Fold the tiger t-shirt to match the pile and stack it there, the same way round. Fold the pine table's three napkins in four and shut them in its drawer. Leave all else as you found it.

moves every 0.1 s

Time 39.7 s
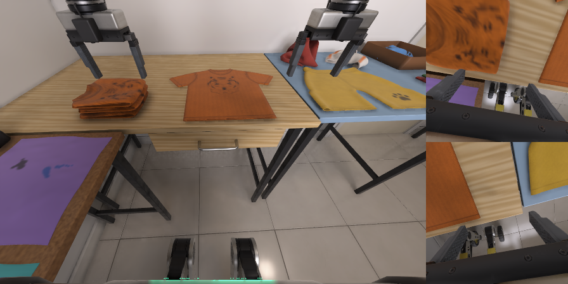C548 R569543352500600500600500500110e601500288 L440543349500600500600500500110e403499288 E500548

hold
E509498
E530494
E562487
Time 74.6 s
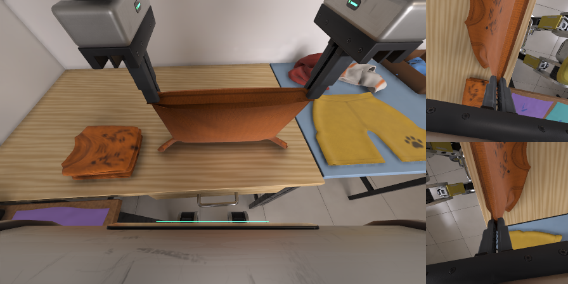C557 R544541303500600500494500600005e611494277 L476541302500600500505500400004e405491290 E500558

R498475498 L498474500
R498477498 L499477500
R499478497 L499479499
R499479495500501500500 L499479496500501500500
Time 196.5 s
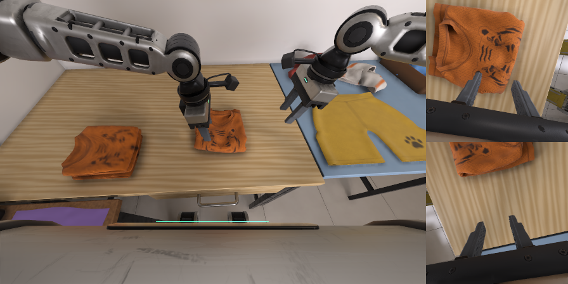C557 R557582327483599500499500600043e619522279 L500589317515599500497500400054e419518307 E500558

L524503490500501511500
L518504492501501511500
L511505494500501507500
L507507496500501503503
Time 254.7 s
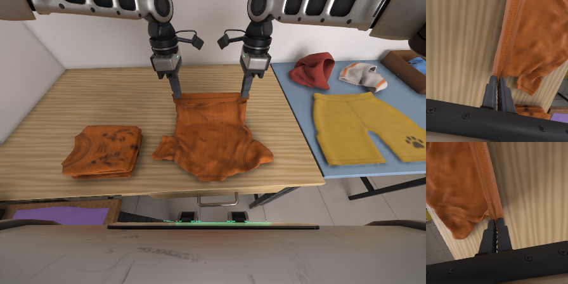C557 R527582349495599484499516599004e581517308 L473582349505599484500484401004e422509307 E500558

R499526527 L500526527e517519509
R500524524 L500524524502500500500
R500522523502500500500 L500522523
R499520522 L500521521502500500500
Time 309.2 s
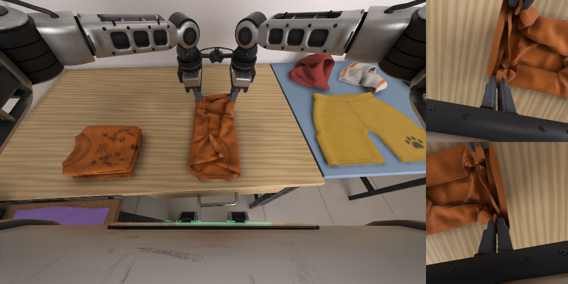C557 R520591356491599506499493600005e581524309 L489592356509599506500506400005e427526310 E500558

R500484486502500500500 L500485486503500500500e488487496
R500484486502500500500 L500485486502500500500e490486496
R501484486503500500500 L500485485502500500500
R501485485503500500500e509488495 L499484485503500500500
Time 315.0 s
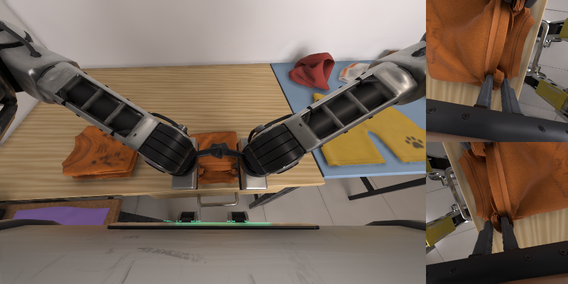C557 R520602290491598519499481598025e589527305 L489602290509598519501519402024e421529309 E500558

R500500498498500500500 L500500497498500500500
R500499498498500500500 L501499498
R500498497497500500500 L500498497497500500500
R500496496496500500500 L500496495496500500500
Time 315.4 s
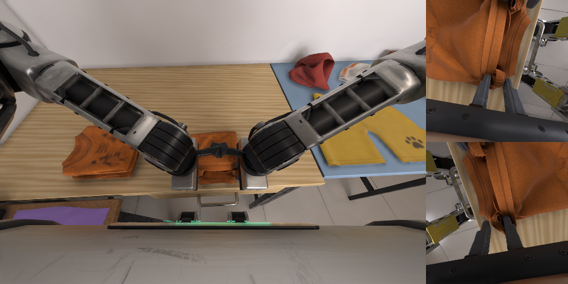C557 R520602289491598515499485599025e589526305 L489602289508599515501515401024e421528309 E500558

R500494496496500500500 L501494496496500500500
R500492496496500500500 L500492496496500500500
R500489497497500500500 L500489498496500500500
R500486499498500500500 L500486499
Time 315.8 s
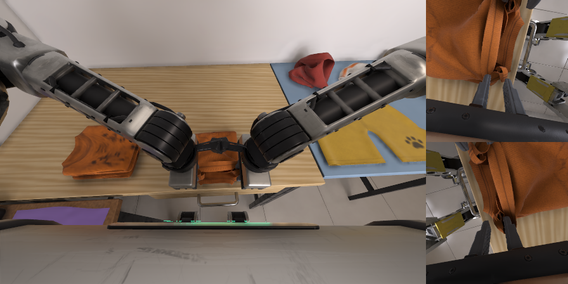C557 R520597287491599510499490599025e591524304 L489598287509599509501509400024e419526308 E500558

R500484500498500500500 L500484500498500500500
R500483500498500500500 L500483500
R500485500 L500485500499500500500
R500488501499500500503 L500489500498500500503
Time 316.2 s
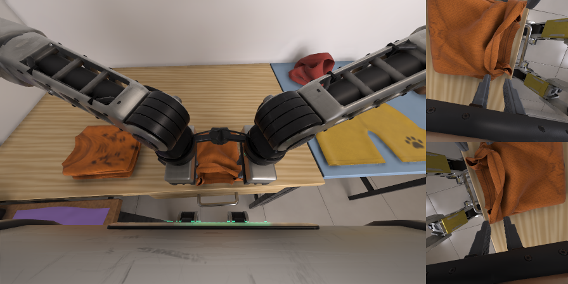C557 R520591287491599508499492600025e592519303 L489591287509599507500507400024e418522307 E500558

R500493502498500500500 L500493502
R500496503498500500500 L500496504498500500500
R500497505498500500500 L499497506
R500498508498500500503 L499497508498500500504
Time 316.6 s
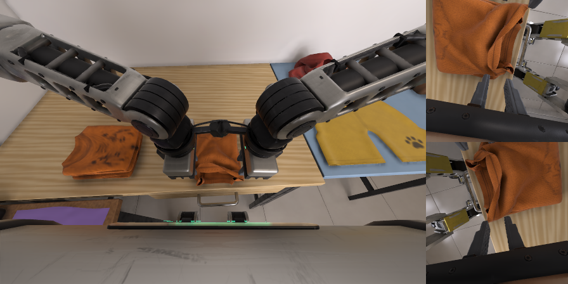C557 R520589289491599505499495600031e594518302 L489589289509600505500505400031e416521306 E500558

R501498512 L499498511
R501498514499500500503 L499499514499500500500
R501498516498500500500 L499499516498500500500e495496497
R501499518498500500500 L499498518498500500504
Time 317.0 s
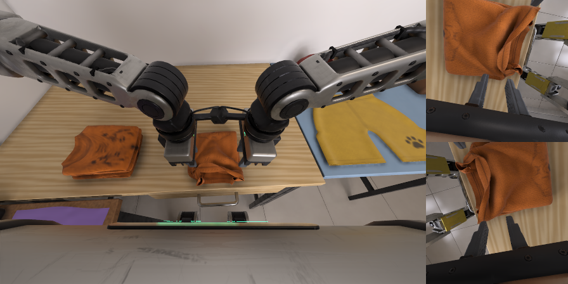C557 R521587296491600502499498600034e596517301 L488588296509600502500502400035e414519305 E500558

R501499521498500500500e503496498 L499498521499500500500
R501499522498500500504e501497499 L499499522499500500500
R501499524 L498500524498500500500
R501499526499500500500 L498499526498500500505
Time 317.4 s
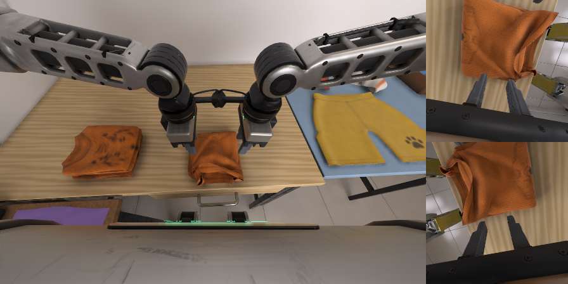C557 R521587306491600500499500600038e597517300 L488588306509600499500499400040e412520305 E500558

R501499528498500500500 L498499528498500500500
R502499530498500500505 L498499529
R502500531 L498500531499500500500
R501500530499500500500 L498500530499500500500
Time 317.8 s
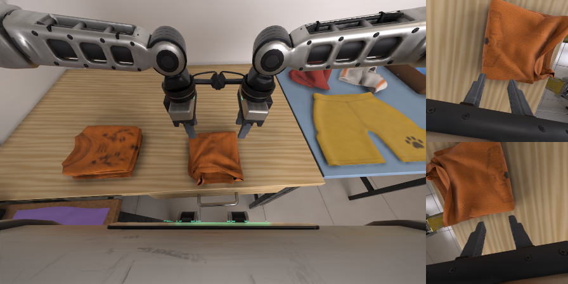C557 R522587319491600497499503600043e596519301 L487587319509600497500497400040e412521305 E500558

R501500519 L499500519
L500500506500500500503
L500500500
hold
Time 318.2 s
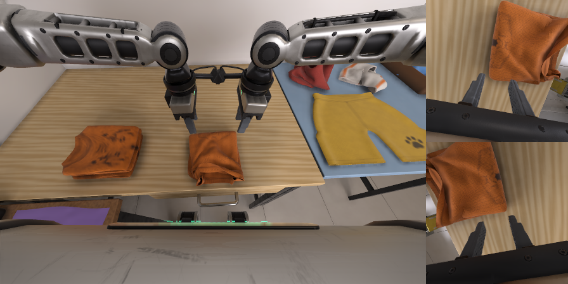C557 R522587322491600496499503600043e595519302 L487587322509600496500496400043e413522305 E500558

hold
hold
R498506502499500499500 L499506500498500500500
R495512505497500499500 L498512501497500501500
R494514505496500499500 L498514501496500501500
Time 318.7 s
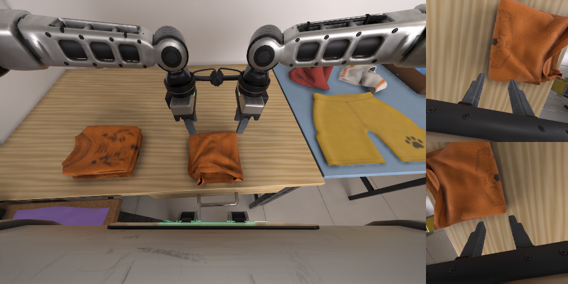C557 R521590323492600494499506600043e593521303 L486590322508599494500494400043e414523305 E500558

R495513505496500499503e489503506 L498513501496500501500
R496512504496500499500e491505505 L498513500497500501500
R496512503497500499500e493508504 L498512500497500501503
R497512503497500499500e492508504 L499512500496500501500
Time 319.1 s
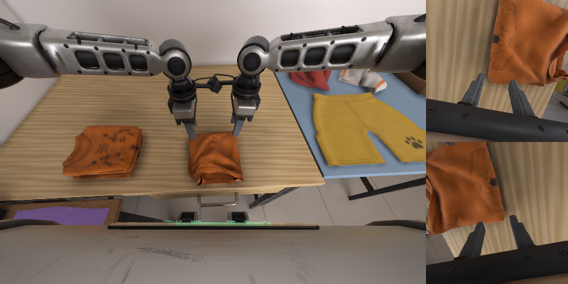C557 R519596325493599489499511599046e588524306 L485596322507599489500488401046e415527306 E500558

R498511502497500499500e494507503 L499511500496500501500
R499510502496500499500e493506503 L499511500497500501500
R499510501496500499500 L499510500497500500500
R499510500 L499510500498500500500
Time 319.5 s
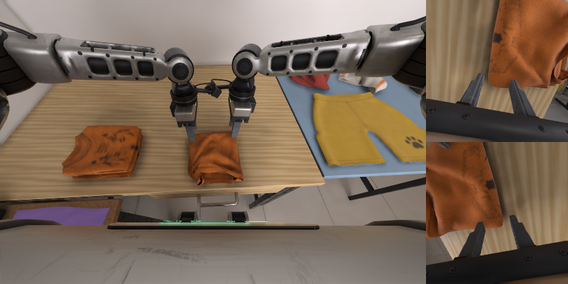C557 R519600325495598483499517598046e585527307 L485600322506598483500483401046e416529307 E500558

R500510500 L500510500
R500510500 L501510499
R500511500 L500510500e503503501
R500510500 L500509501e503502501
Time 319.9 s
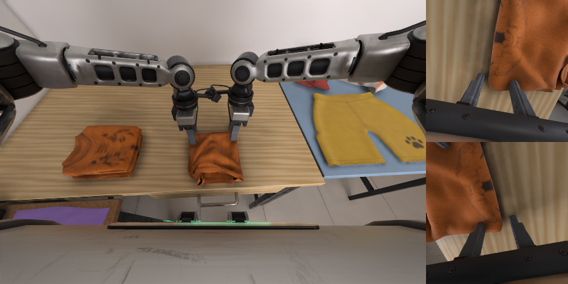C557 R519605325495598482499518598046e584529307 L485605322505598483501482402046e417532307 E500558

R500508500 L500508500e503503501
R500506500 L500506500
R500504500 L500504500
L500503500
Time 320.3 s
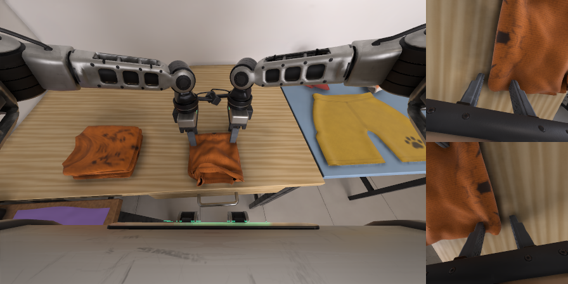C557 R519607326495598483499517598045e584531308 L485607322505598483501483402046e418532307 E500558

R500502500500500500497 L500503500500500500496
R500502499499500500500 L500503499499500500500
R500502498498500500493 L500503498497500500492
R500501497497500500500 L500503497
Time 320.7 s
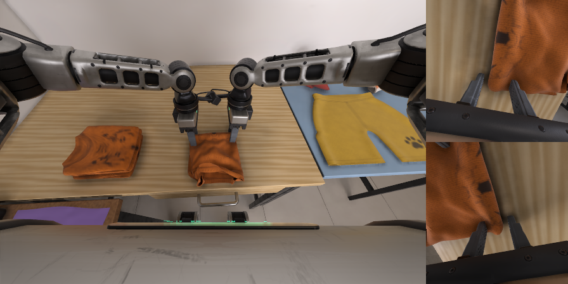C557 R518607325495598482499518598039e584531308 L485607322505598482501482402046e418533307 E500558

R500501497497500500496 L500503496497500500488
R500502497497500500500 L500503495496500500500
R500501497497500500495 L500503496495500500495
R500502496496500500500 L500503496495500500500
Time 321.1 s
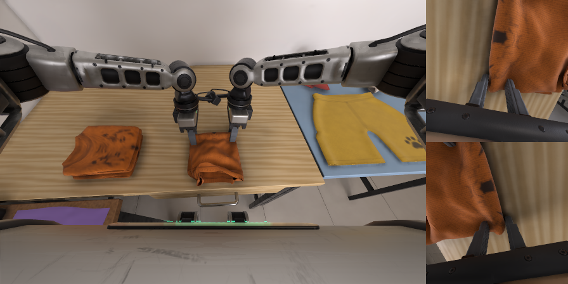C557 R518607324495597478499522597030e583531308 L485607321505597477501477403030e418533307 E500558

R501502497496500500495 L500503496496500500495
R501502496495500500500 L500503495495500500500
R500501496495500500496 L500503495495500500495
R500502496495500500500 L500503494494501500500
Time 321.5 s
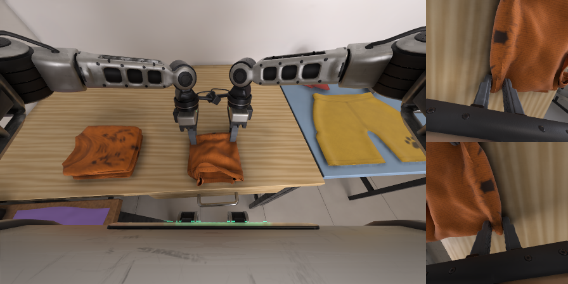C557 R519607323495596472499528596022e583533308 L485607320505596472501472404021e419534308 E500558

R500501496495500500496 L500503495494500500496
R500502496494500500500 L500503494494500500500
R500501497494500500495 L500502495493500500495
R500501496494500500500 L500503495493500500500
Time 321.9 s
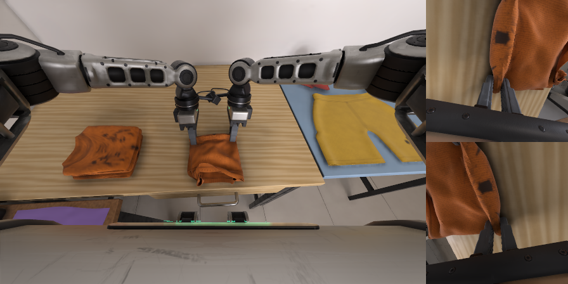C557 R519607322495593464499536593014e581534308 L485607319505593464501464407015e420536308 E500558

R500501497494500500493 L500502496494500500493
R500501497495500500493 L500502496495500500493
R501502498497500500500 L499503497496500500495
L499503498498500500495
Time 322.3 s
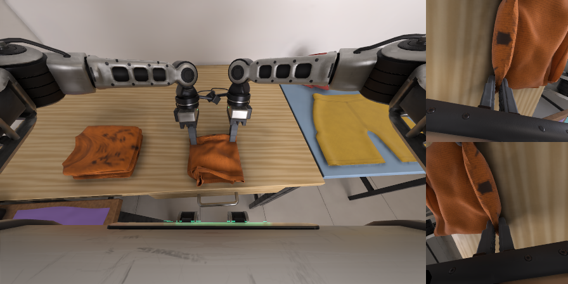C557 R518607321494591458499542591008e580535308 L485607318506590458501458409008e421537308 E500558

hold
hold
hold
hold
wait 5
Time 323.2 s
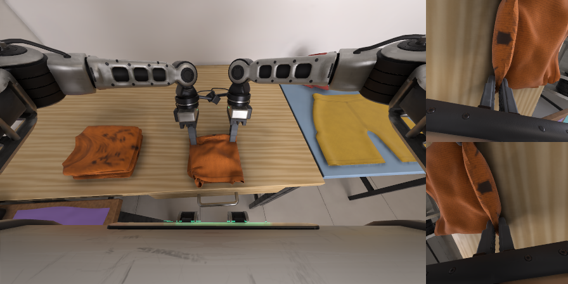C557 R518607321494591458499542591008e580536308 L485607318506590457501457410008e421537308 E500558

R501499500501498499500 L499500499502499501500
R501496499503497499500 L499497498503497501500
R500493499504496500500 L499494498504496500500
R500491499504496500500 L500493498504496500500
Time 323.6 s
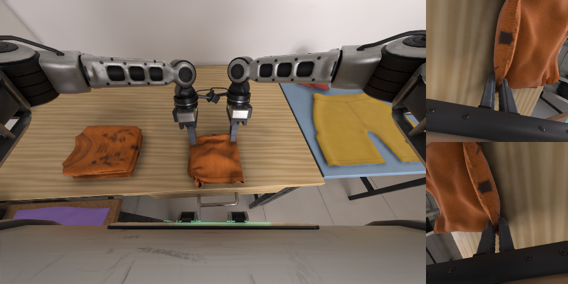C557 R518605321496592461496539592008e581534308 L485605318507592461504461408008e419536307 E500558

R501490498504496500500e503488500 L500491498504496500500
R501490498504496500500 L500490498504497500500e495490499
R500489497505498500500 L500489497505498500500e495487499
R500488496506500501500 L500488496506500501500
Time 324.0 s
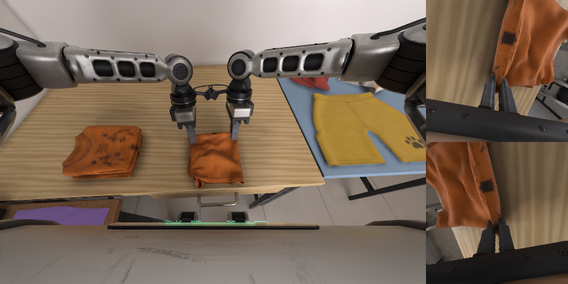C557 R519600320498594467491533594008e583529308 L485601317509594468508467406008e416531307 E500558

R500487495507500501500 L499487495507500501500
R500486493507501501500 L500486495507500501500
R500485492507501501500 L500485494506501501500
R501484493506500500500 L500484493506501500500
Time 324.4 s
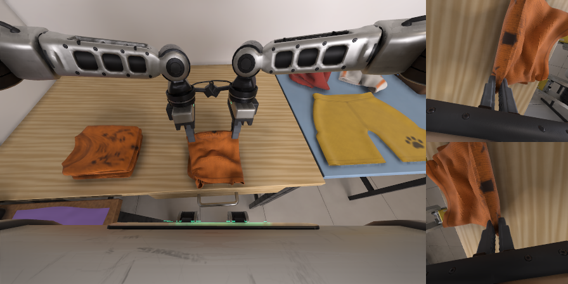C557 R519594317496597478492522597008e587524306 L485594314507597478508477403008e414526306 E500558

R500484493506500500500 L500484494507500500500
R500484493506501501500 L500484495507500501500
R500483494507501501500 L500483495507501501500
R500483495507501500500 L500483495507501501500
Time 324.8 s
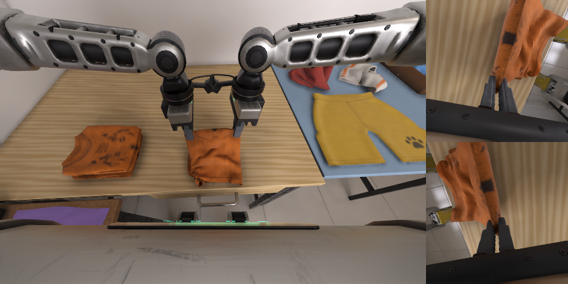C557 R519587314495599487493512599008e590519304 L485587312506599488507488401008e412521304 E500558

R500483495507501500500e503484496 L500483496507501500500
R500482495507500500500 L500482496507501500500
R500482495507500500500 L500482496507501501500
R500482496507501501500 L500481497507501501500
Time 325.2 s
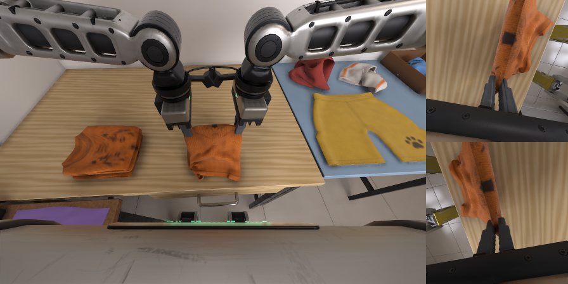C557 R519579312495600498493501600008e592513302 L485580310505600499506499400008e411516303 E500558

R501481496508501501500 L500481497507501500500
R501481497508501500500 L500482498508501500500e500485496
R500482497507501500500 L500482499508501501500e500482496
R500482498507501500500 L500482499507501501500
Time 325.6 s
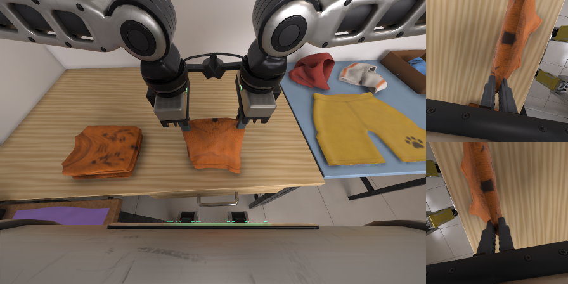C557 R519571310494599510495490599008e594507300 L485571309505599510504510401008e411509302 E500558

R500482499507501500500 L500482500507501500500
R500482499507501500500 L500482501507501500500
R500483499507501500500 L500482502507501500500
R500483499507501501500 L500483501507501501500
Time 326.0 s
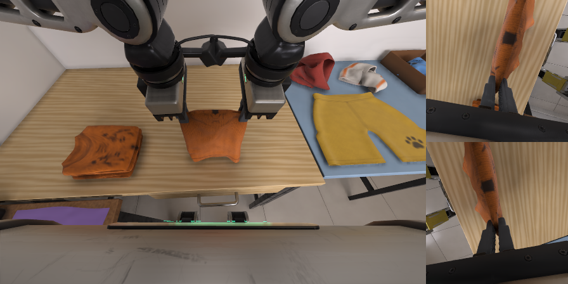C557 R519563310495598521497479598008e594502298 L485563309505598521503520402008e410504300 E500558

R500483500506501501500 L500483501507501501500
R500483500506501500500e499486494 L500483501507501500500
R500483501507501500500 L500484502507501500500
R500484501507501500500 L500484502507501500500
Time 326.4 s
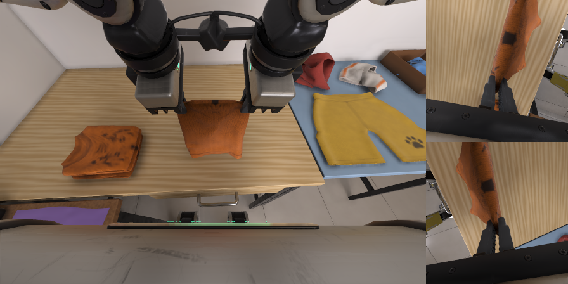C557 R519555310494595531498469595008e594497296 L485556310505595531501531405007e410499298 E500558

R500485501506501500500 L500485502506501500500
R500486502506500500500 L500485502506501500500
R500486502506500500500 L499486503506500500500
R500486503506500500500 L500486503506500500500
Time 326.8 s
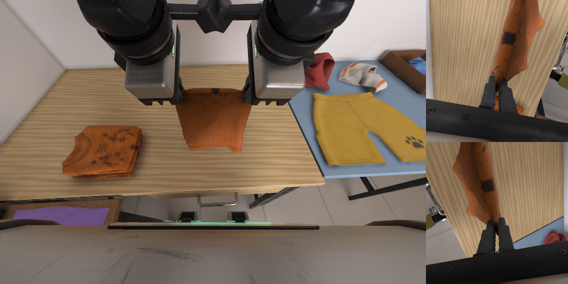C557 R519549310494592539499460592008e594493294 L485549311505592539501539408007e410496296 E500558

R500486504505500500500 L500486504506500500500
R500486504505500500500 L500487504506500500500
R500487505506501500500 L500487505505500500500
R500488505506501500500 L500487505505500501500
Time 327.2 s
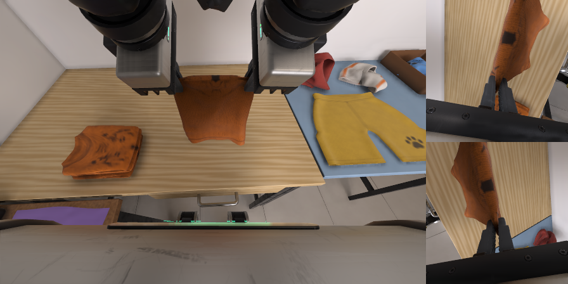C557 R519543312494588547499453588008e594491292 L485543313505588546500546411007e410493295 E500558

R500488506506500500500 L500488506506500500500e501491495
R500489506505500500500 L500489505506500500500
R500493503503500500500 L500493503
hold
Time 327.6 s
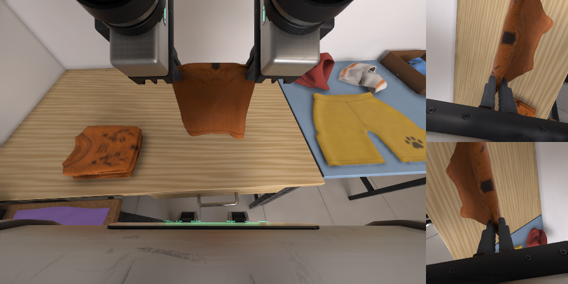C557 R519539314495585553500447585008e594489291 L485539315505585552500552415007e410490293 E500558

hold
hold
hold
hold
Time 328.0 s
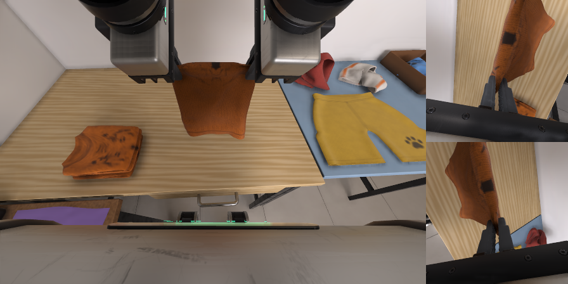C557 R519539314495585553500447585008e594489291 L485539315505585552500552415007e410490293 E500558

hold
hold
hold
hold
